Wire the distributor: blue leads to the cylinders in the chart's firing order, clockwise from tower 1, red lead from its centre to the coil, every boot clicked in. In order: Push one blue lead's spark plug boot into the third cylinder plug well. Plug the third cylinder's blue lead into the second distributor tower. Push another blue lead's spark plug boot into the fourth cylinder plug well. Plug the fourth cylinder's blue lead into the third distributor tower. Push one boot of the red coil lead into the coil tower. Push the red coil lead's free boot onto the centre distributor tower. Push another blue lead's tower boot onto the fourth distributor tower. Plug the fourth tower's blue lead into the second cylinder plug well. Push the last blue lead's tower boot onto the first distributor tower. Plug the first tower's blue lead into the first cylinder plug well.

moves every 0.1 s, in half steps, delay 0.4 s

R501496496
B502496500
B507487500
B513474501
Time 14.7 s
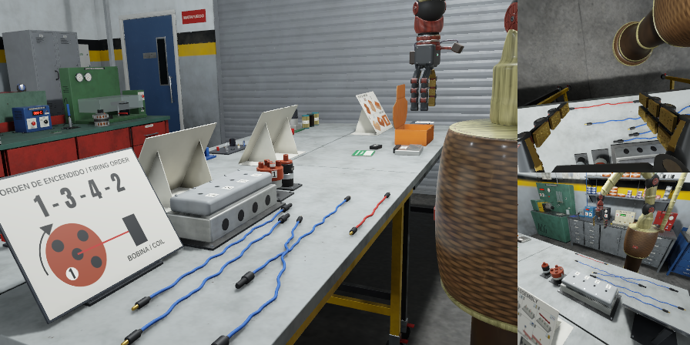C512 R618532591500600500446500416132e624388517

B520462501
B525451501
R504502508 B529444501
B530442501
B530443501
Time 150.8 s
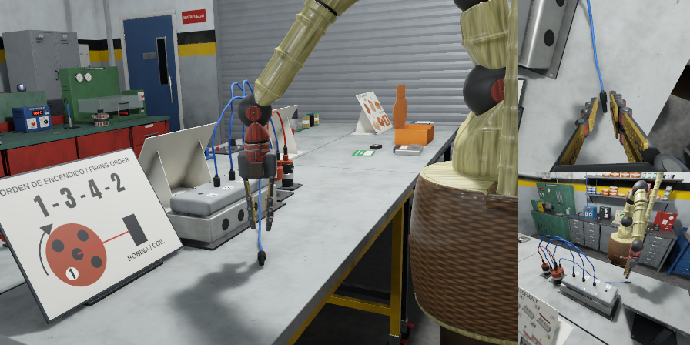C512 R496595531501600502600499499025e564447523

Re503520500
hold
R503498500
R503496500500500500500
R503502500500500500510
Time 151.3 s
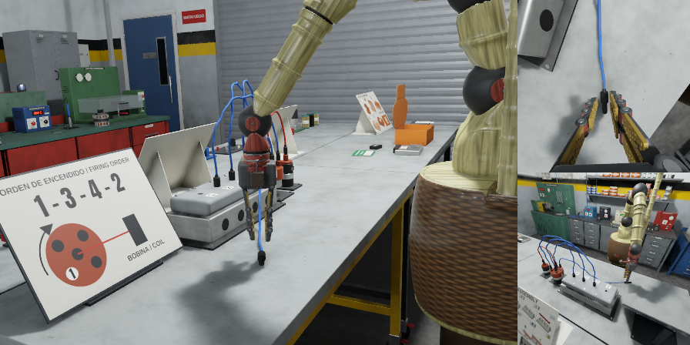C512 R496599530500600500600500501025e564449523

R503514502
R505532504
R506548505500502500500
R508552503
R506542502
R504526501
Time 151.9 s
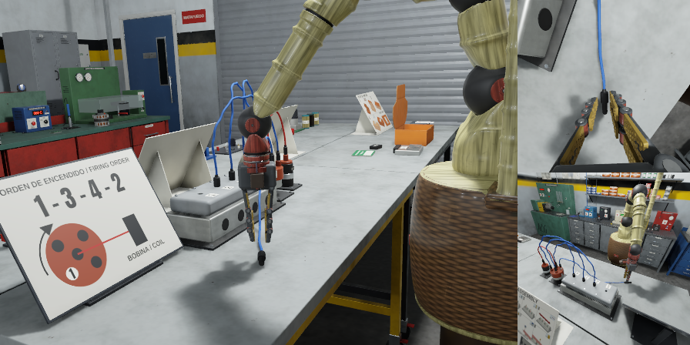C512 R496601530500600500600500501025e563451523

R502514501
R504506501
hold
R504502501
hold
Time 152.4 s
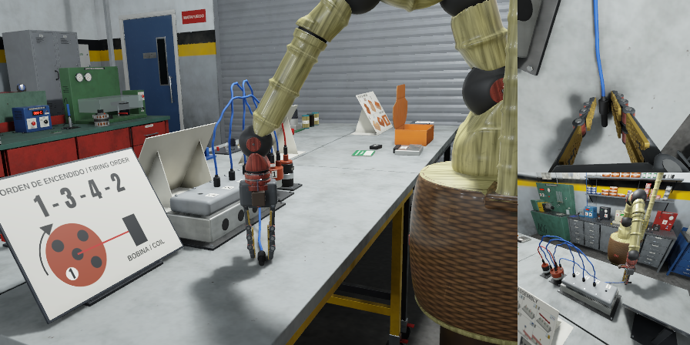C512 R497612531501600500600499500035e558457524

hold
R504502501500500500490
R504502501500500500490
R504502501500500500490
hold
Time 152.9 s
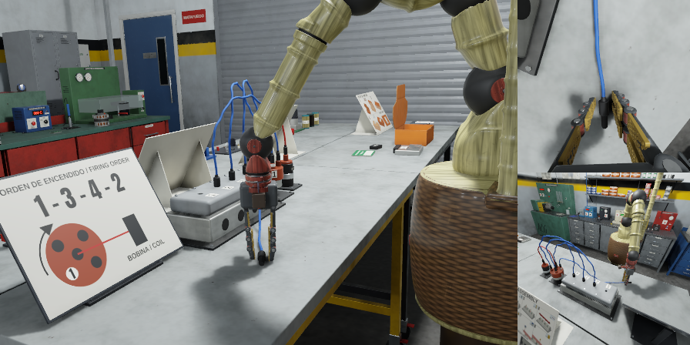C512 R497612531500600500600500500035e558457524

hold
R506502499500500500490
R504502501500500500490
R504502501500500500490
R504502501500500500490
R506500499500500500490
R506500499500500500491e500516500
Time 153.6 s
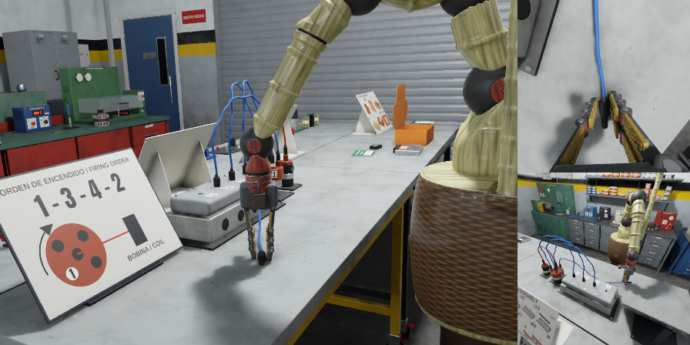C512 R497612531500600500600500500025e558457524

R506500499500500500491
R506500499500500500491
hold
hold
hold
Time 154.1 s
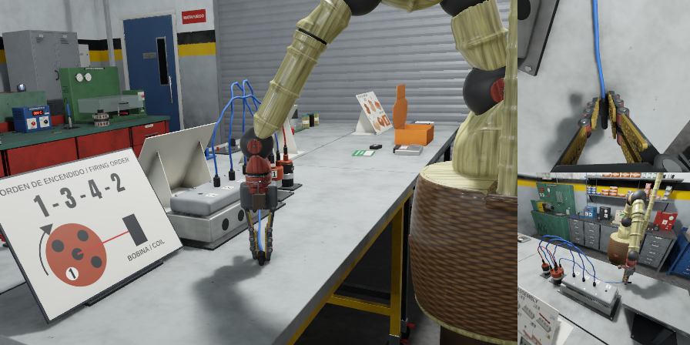C512 R497612531500600500600500500018e559458524

R504492501
R504480501
R499454504506498499500
R495430509516496500500
R488406516530494501500e528462468
R483390525543490501500
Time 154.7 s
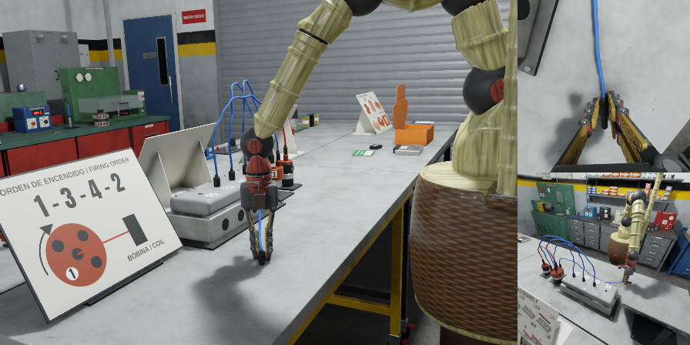C512 R497610531500600500600500500018e559457524

R474378533557486502500
R469370539566484504500
R465370541571484508500
R465370544571484511500
R467370545571484513500
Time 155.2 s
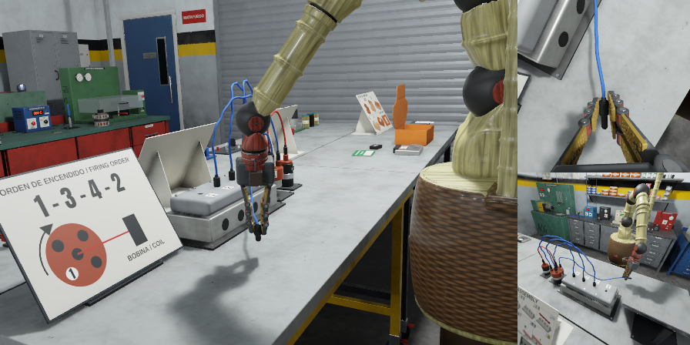C512 R493589536498596526600500507018e568446517

R468368543570484515500
R468370543572484516500
R467376545570486518500
R462400544565486518500
R461432543556486519500
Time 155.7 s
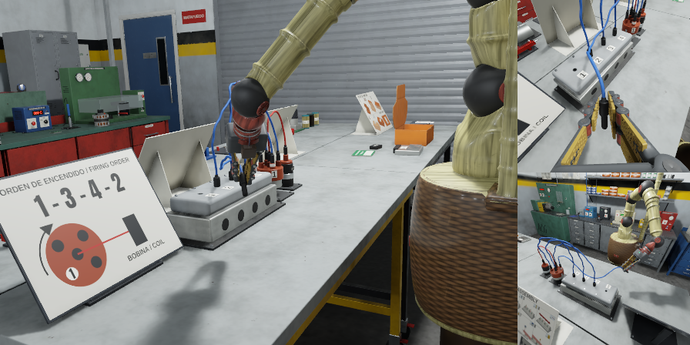C512 R485558546484566573598500522018e574443507

R452486541546488516500
R445534540537490514500
R440578539528494510500
R438600540522494507500
R443600546515494507500
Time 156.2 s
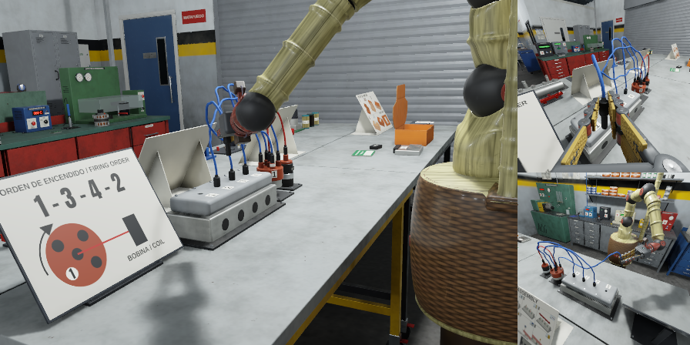C512 R475539556468521592595500533018e570450505

R450588553512494507500
R463562560
R472544557504496501500
R482522545
R492514529
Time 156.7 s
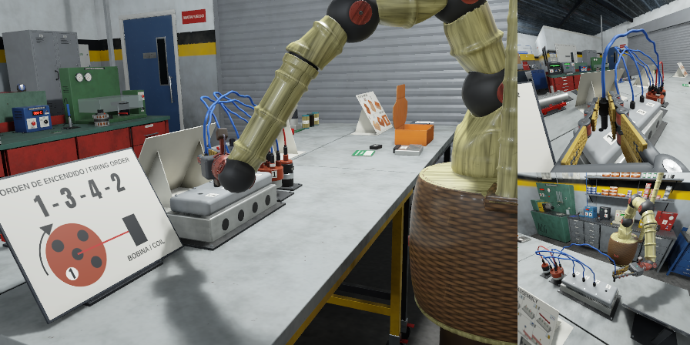C512 R459561567465502594594500535018e550477509

R497504513
R501498506
hold
hold
hold
